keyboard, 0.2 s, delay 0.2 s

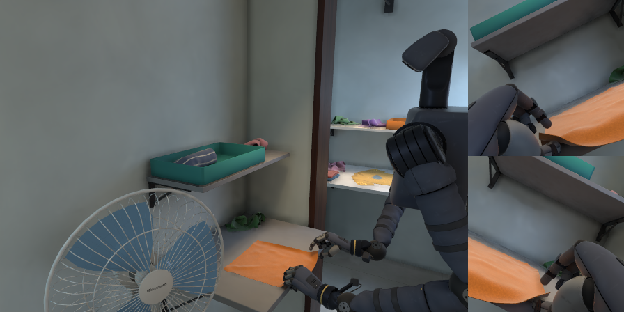R 310 636 1211, -77 61 19, -53 -78 35, 8, tips 15 30 124, 15 64 125, 6 44 74, -10 40 66, -21 39 59. L 180 637 1011, -49 58 64, 52 79 -32, 10, tips 15 -29 124, 16 -65 125, 6 -44 74, -10 -40 66, -21 -39 59. Base. Camera 1419, 0 21 98, 100 0 0

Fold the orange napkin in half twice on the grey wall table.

R> d1 f2 l1 x4 thumb 0 0 2 index -1 0 2 middle 0 0 1 ring 0 0 1 little 0 0 1 L> d2 f1 s1 k1 e1 l1 x9 thumb 0 -4 0 index 0 4 0 ring 0 0 1
